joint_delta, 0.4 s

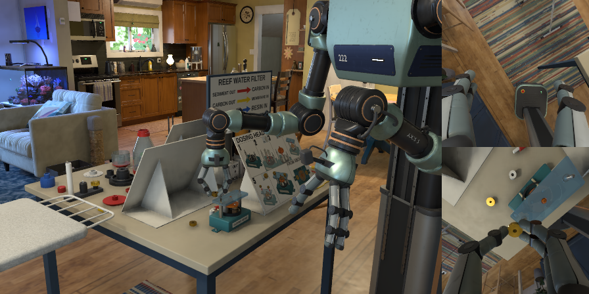R joints -2 12 100 13 -97 -167, 396 -294 933, 0 0 -100, -98 19 0, 16, tips 0 -20 145, 12 13 147, -12 13 146. L joints -17 -1 136 -1 -100 89, 368 243 1063, 34 0 -94, 0 -100 0, 126, tips 0 75 145, 12 -74 147, -12 -74 147. Torso joints 916. Base. Camera 749 845 1386, -30 -92 -25, -95 31 1

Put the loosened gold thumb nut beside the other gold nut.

R657445222443618524485t500511496i500493498m500490496 L499499501499500499500 B500500500
